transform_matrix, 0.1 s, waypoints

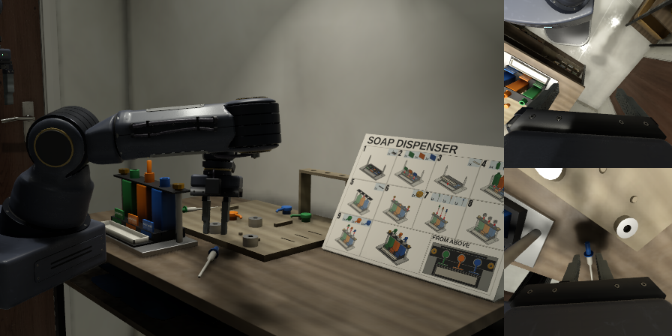R 372 -349 843, -19 -4 -98, 20 -98 0, 30. L 311 230 1123, 0 0 -100, 0 100 0, 110. Base. Camera -790 -903 1192, 92 37 -16, 37 -93 0
right matrix: 0.962 0.196 -0.189 0.372 0.192 -0.981 -0.040 -0.349 -0.193 0.002 -0.981 0.843; gripper: 0.030
left matrix: -1.000 0.000 -0.002 0.311 0.000 1.000 0.001 0.230 0.002 0.001 -1.000 1.123; gripper: 0.110
base: 0.000 0.000 0.000

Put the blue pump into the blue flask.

right matrix: 0.961 0.208 -0.184 0.373 0.204 -0.978 -0.042 -0.349 -0.188 0.003 -0.982 0.838
left matrix: -1.000 0.000 -0.001 0.311 0.000 1.000 0.000 0.230 0.001 0.000 -1.000 1.124
